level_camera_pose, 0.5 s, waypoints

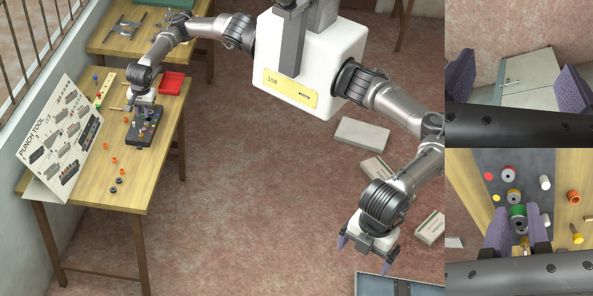R -266 1336 1558, 0 100 -1, -99 0 16, 21. L 333 992 694, 0 100 0, 78 0 -62, 94. Base. Camera 1428, 2 70 72, 100 -2 0
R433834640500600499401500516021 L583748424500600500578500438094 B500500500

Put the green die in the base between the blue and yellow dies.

R437842648500600500401500516000
